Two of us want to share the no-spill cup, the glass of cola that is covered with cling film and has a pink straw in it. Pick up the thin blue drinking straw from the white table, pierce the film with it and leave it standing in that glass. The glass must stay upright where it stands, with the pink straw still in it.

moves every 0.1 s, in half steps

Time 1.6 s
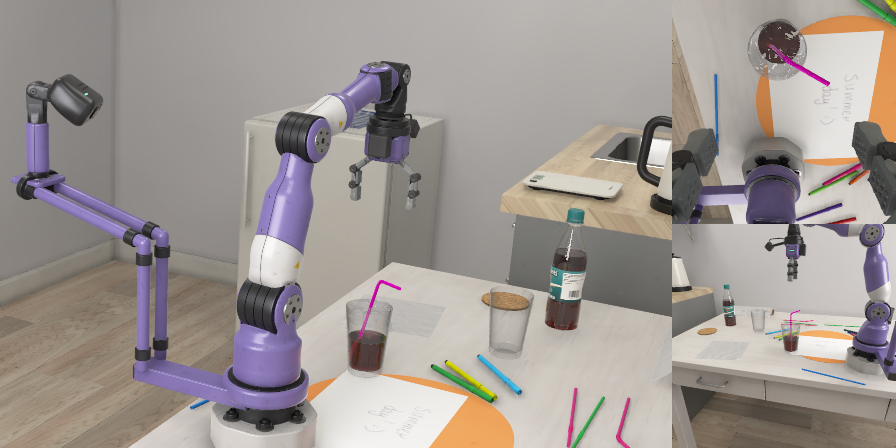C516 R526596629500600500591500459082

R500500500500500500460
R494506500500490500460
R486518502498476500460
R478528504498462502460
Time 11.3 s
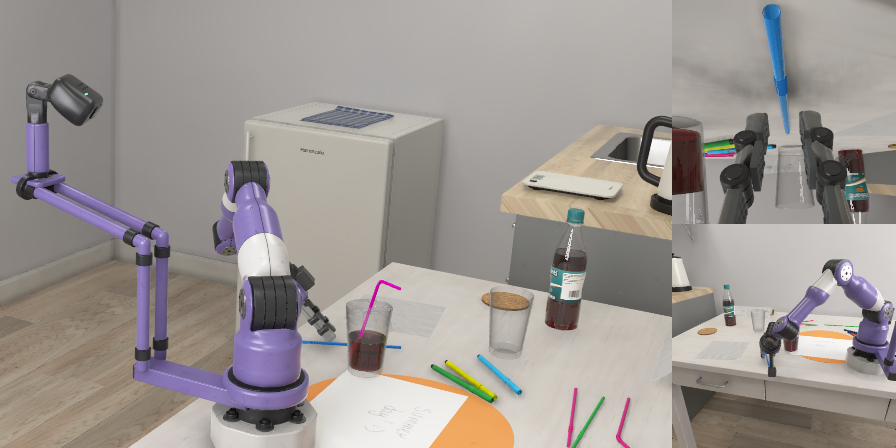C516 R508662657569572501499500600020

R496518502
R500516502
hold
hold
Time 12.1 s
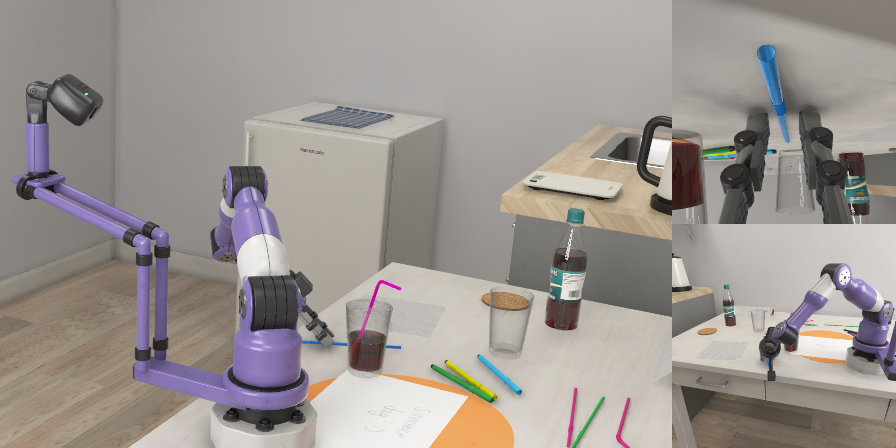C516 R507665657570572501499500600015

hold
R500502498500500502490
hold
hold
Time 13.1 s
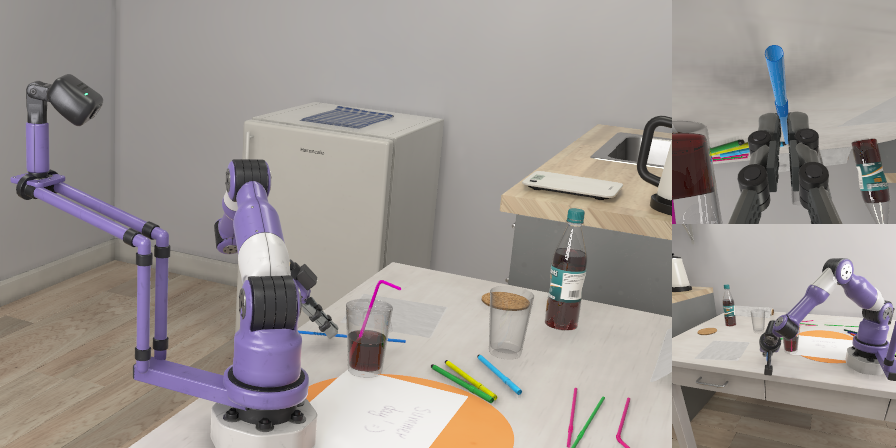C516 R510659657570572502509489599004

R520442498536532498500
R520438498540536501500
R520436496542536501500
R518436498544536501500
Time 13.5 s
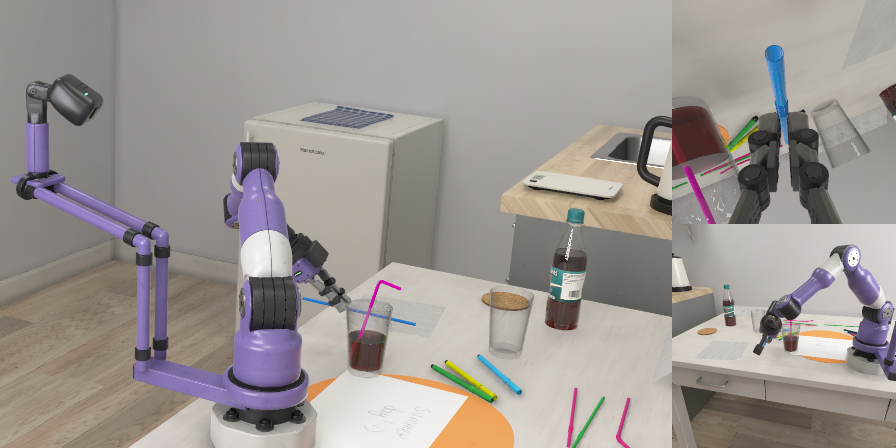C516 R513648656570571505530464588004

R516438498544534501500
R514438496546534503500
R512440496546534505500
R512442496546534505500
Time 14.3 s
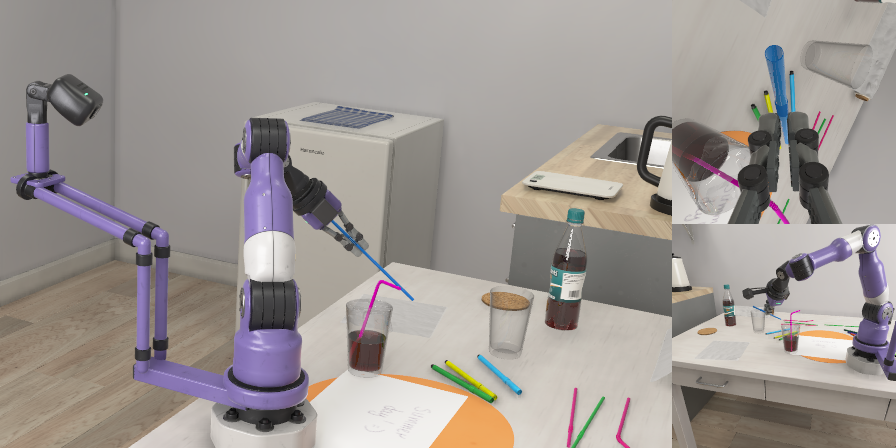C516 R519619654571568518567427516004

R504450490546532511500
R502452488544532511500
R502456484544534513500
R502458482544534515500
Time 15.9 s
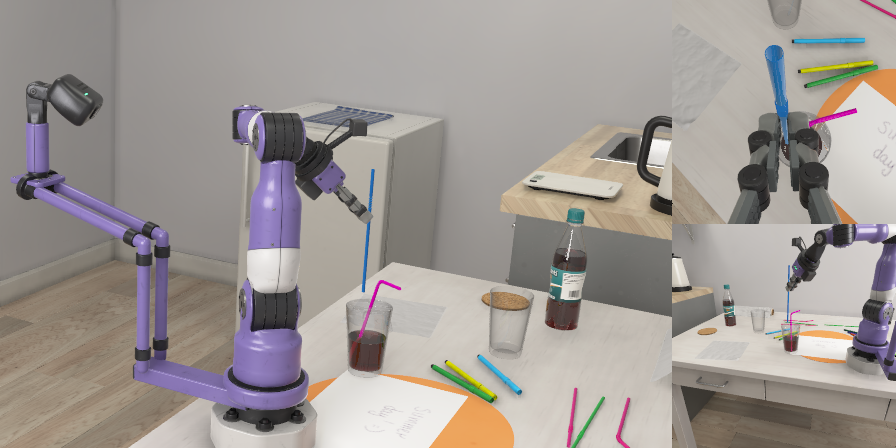C516 R519601633567569526536500407004

hold
hold
R502512500
R502524500500498500500
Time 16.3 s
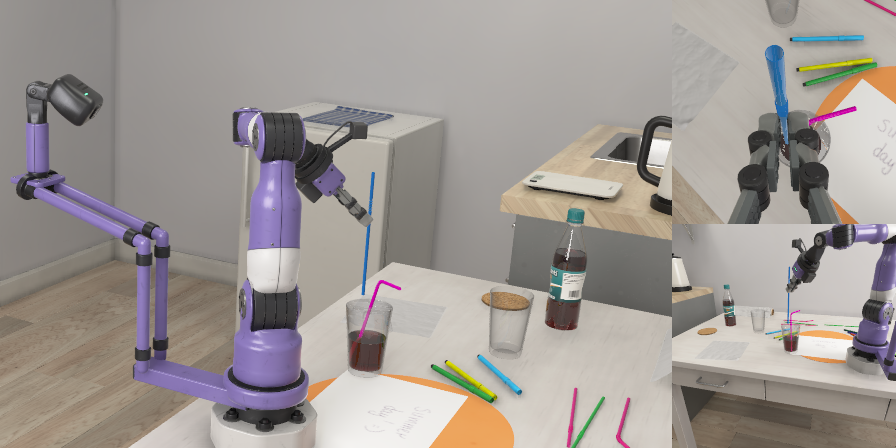C516 R519603633567569526535500406004

R502526500
R500522500
R500520500
R498522500
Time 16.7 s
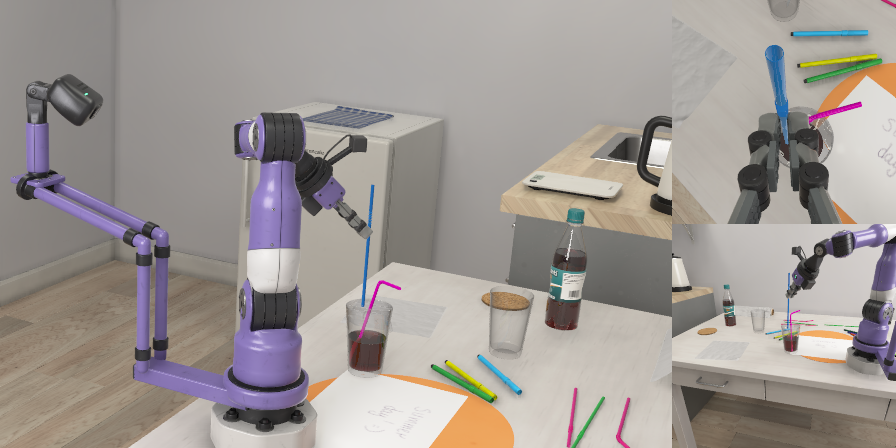C516 R519608633567569526536500407004

R500526500
R500532500
R500540500
R500548500
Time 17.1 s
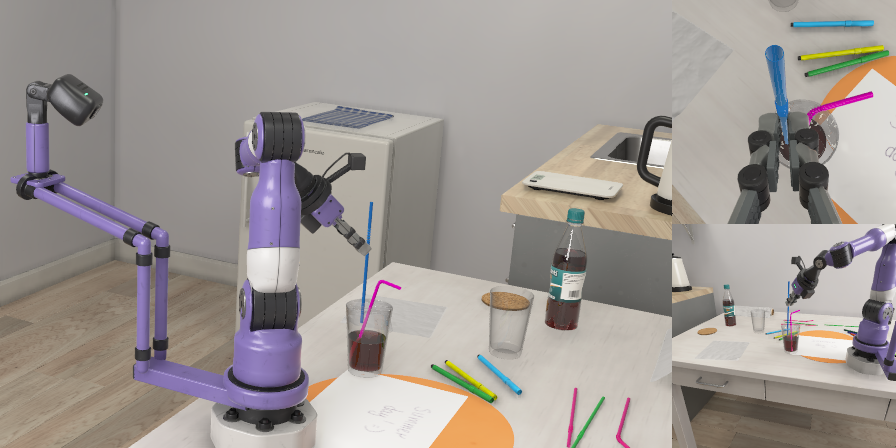C516 R519616633567569526536500407004

R498552500
R498550500
R500546500
R500540500
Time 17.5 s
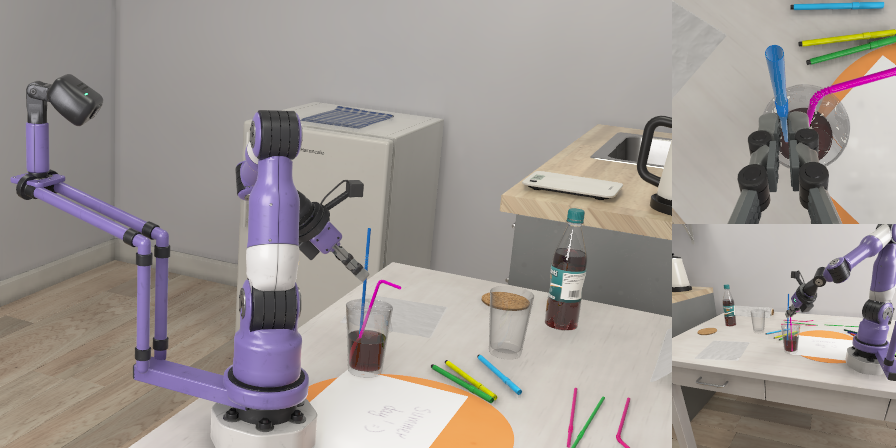C516 R519627633567569526536500407004

R500530498
R500520498
hold
hold
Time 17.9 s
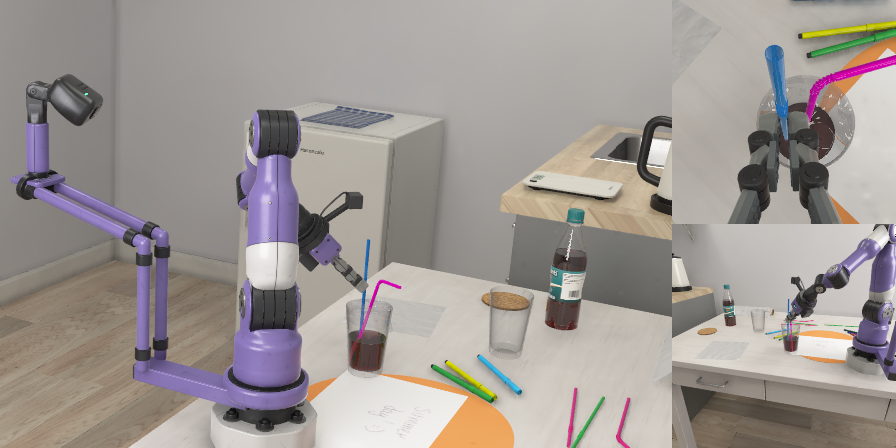C516 R519630633567569526536500407004

hold
R500500500500500500514
hold
hold
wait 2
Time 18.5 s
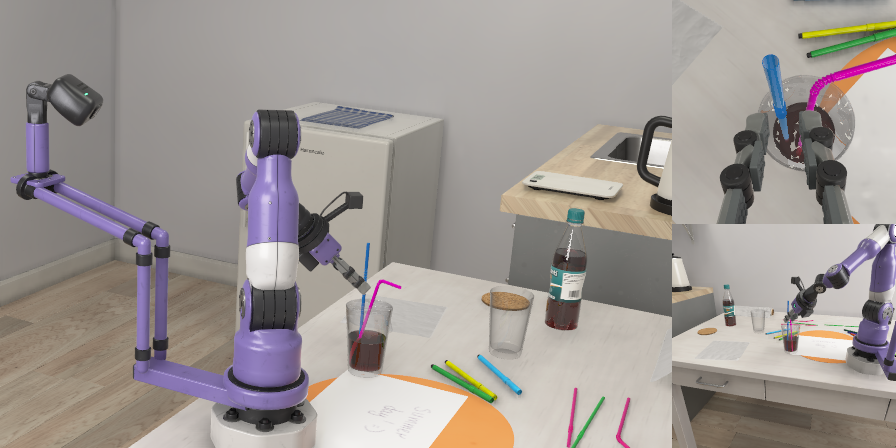C516 R519630633567569526536500407020

hold
R494498498
R484492494
R474484488
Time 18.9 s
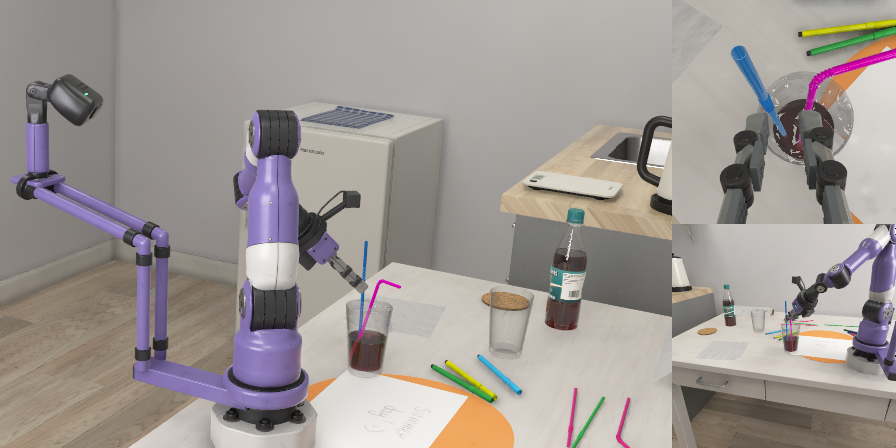C516 R517629632567569526536500407020

R468478482
R466474476500500500521
R462468472
R462468470
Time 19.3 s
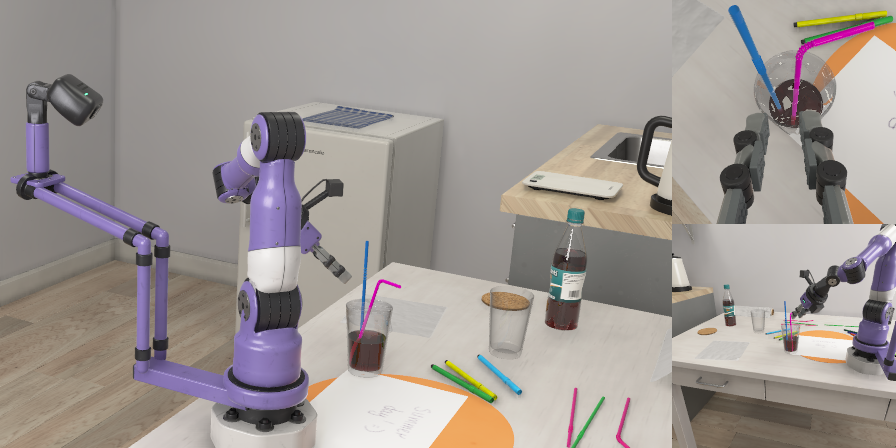C516 R511624628567569527537501407020

R466470472
R478478480498502500500
R490490492
R498498498
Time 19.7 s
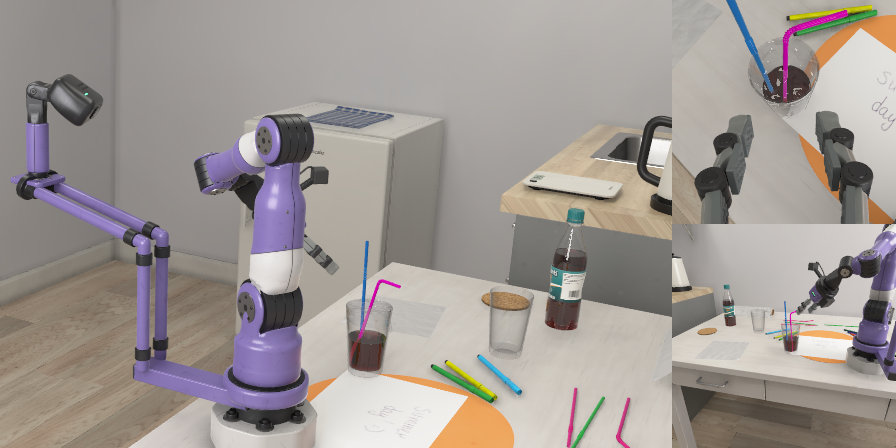C516 R504618622567569526536500407041

hold
hold
hold
hold
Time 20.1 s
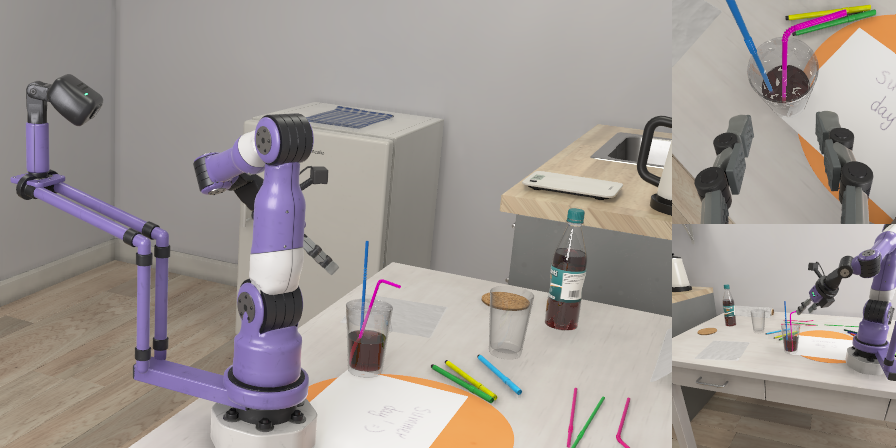C516 R504619622567569526536500407041

hold
hold
hold
hold
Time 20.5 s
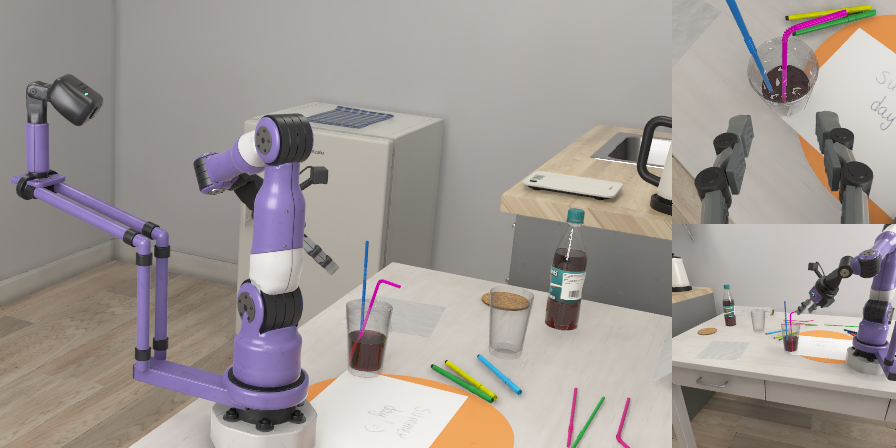C516 R504619622567569526536500407041

done
